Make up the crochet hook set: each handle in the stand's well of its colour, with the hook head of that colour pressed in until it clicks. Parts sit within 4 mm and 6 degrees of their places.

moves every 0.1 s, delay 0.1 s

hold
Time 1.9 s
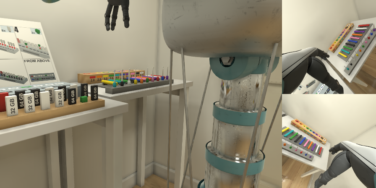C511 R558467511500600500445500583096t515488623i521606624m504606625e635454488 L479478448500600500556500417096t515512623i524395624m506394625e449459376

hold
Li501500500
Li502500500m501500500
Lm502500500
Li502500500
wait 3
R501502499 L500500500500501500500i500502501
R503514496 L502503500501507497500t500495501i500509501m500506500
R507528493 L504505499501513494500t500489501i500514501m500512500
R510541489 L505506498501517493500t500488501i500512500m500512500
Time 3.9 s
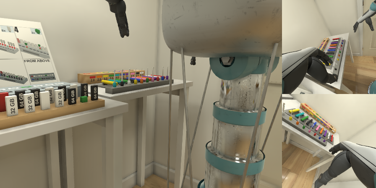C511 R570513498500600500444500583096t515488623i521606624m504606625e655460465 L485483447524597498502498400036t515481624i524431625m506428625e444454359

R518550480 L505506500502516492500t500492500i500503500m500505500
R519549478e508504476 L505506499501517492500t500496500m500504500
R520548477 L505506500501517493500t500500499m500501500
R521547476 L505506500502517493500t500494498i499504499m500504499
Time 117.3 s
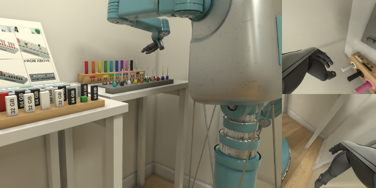C511 R632625529500600501440499580096t515488623i521606624m504606625e670516481 L506499576427551546446498416022t514472625i524435625m506434626e476460485

R500479500e504481499 L500479500e505493494
R500480500e503482499 L500481500e505492494
R500480500e504481499 L500480500e506491494
R500480499e503481499 L500481500e506490495
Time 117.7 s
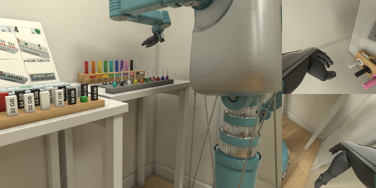C511 R632615529500600501440499580096t515488623i521606624m504606625e672508480 L506488576427551546446498416022t514472625i524435625m506434626e478457482

R500479499e504480499 L500479500e506490495
R500479499e504481499 L501480500e506491495
R501480500e503482500 L500481500e506491495
R501480500e503481500 L500481501e507491495
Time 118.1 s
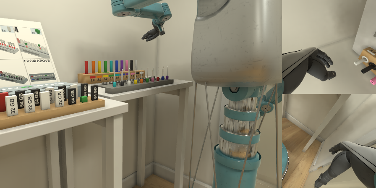C511 R632606529500600501440499580096t515488623i521606624m504606625e674500479 L506479576427551546446498416022t514472625i524435625m506434626e480453480

R500480500499500500500e503480500 L500480501e508492495
R500481499e500481499 L500482500e508494495
R500485499e497484500 L499487500500500499500e509497494
R501492499e497490500 L499493500e508504496
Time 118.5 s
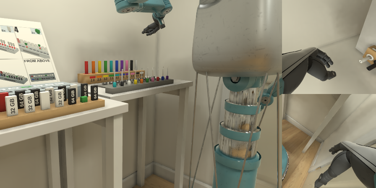C511 R632598529500600501440499580096t515488623i521606624m504606625e674492479 L506471576427551546446498416022t514472625i524435625m506434626e483449478

Le505508498
hold
hold
hold
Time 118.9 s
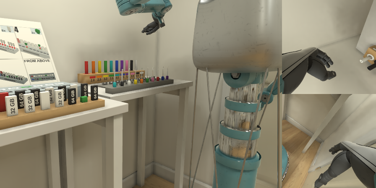C511 R633597529500600500440499580096t515488623i521606624m504606625e674489479 L506471576428552546446499416022t514472625i524435625m506434626e485451476

R500499500 L500499500
L500500500
L501502499499499499500
L503506495499499496500
L507512489498498491500e502515494
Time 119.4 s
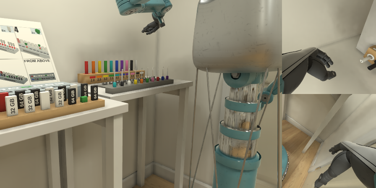C511 R633597529500600501440499580096t515488623i521606624m504606625e674489479 L506471576428552546446499416022t514472625i524435625m506434626e485451477

L509519482497496486500e503524489
L512525476497495483500e504530485
L513527471496493480500e505533480
L513529466495491477500e508537476
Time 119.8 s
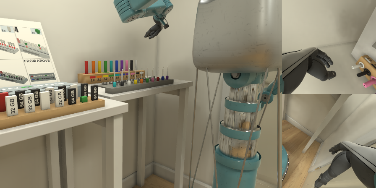C511 R633597529500600501440499580096t515488623i521606624m504606625e674489479 L510479569436566540451505413022t514472625i524435625m506434626e486460472

L512529461494490475500e511539471
L510529456494488475500e512539466
L508527453493487476500e514536463
L507525452493486478500e516533461
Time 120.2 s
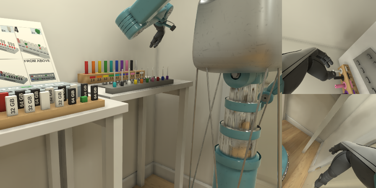C511 R633596529500600500440499580096t515488623i521606624m504606625e674489479 L515490555456585529464512408022t514472625i524435625m506434626e490476460

L505523452492486479500e517529460
L503520453492486482500e518524461
L502517456493487485500e517519464
L502514460493488487500e515515468
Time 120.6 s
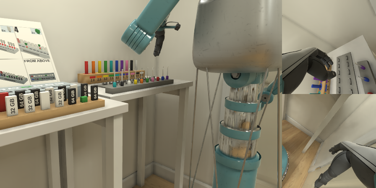C511 R633596529500600500440499580096t515488623i521606624m504606625e674489479 L519502532484598511489509401022t514472625i524435625m506434626e497488443

L501510466494490490500e512511474
L500507474495492493500e509507480
L500505483497495496500e506504487
L501502492498498498500e504501494
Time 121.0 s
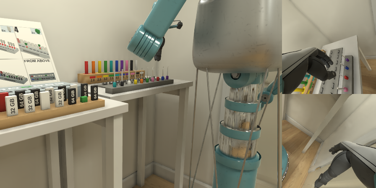C511 R633596529500600501440499580096t515488623i521606624m504606625e674489479 L520506517498600502505502400022t514472625i524435625m506434626e502493431

hold
L500500500
L500501500
hold
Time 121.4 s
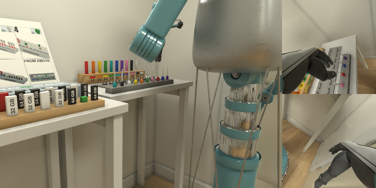C511 R633597529500600501440499580096t515488623i521606624m504606625e674489479 L520507515500600500507500400022t514472625i524435625m506434626e503493430

L500501500
L501510499
L501520498
L501529499500499500500
L500533500
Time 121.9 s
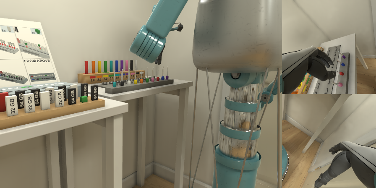C511 R633596529500600501440499580096t515488623i521606624m504606625e674489479 L520511514500600500507500400022t514472625i524435625m506434626e504494427

L500534500
L500532499
L500524499
L499515500
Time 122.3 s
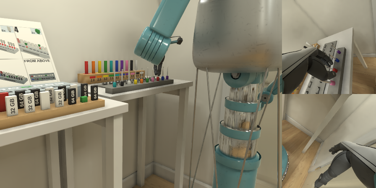C511 R633596529500600501440499580096t515488623i521606624m504606625e674489479 L520525514500600500508500400022t514472625i524435625m506434626e508495422

L500507500
L500502500
L500500500
hold
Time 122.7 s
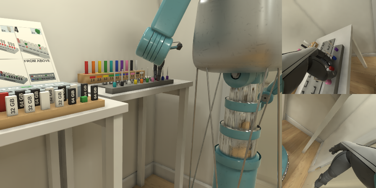C511 R633596529500600501440499580096t515488623i521606624m504606625e674489479 L520529514500600500508500400022t514472625i524435625m506434626e508495420

hold
Lt501493499i500505500m500506499
hold
Lt501493500i500505500m500506500
Lt500496500i500505500m500505500
Lt500497500i500505500m500504500
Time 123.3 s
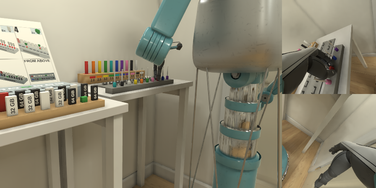C511 R633596529500600501440499580096t515488623i521606624m504606625e674489479 L520529514500600500508500400011t515466624i524439625m506440625e508495420

Lt500496499i499502500m500502499
Lt501491497i499503499m500503498
Lt501488496i499504498m500505497
L500496500t500492497i499503498m500504498
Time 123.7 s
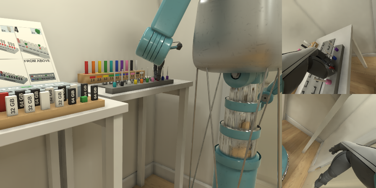C511 R633596529500600501440499580096t515488623i521606624m504606625e674489479 L520529514500600500508500400006t516464624i524442626m506442625e508495420

L500489500t500492497i499505498m499505498
L500479504
L499467510500498500500
L495462519500496500500
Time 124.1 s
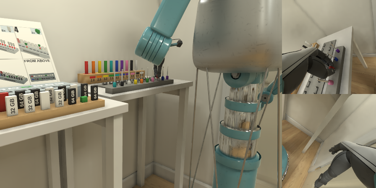C511 R633596529500600501440499580096t515488623i521606624m504606625e674489479 L520524515500600500508500400005t516462624i523443625m506443625e508495422

L490465529500496500500
L479472529500496500500
L464479518500496500500
L452486506501496500500
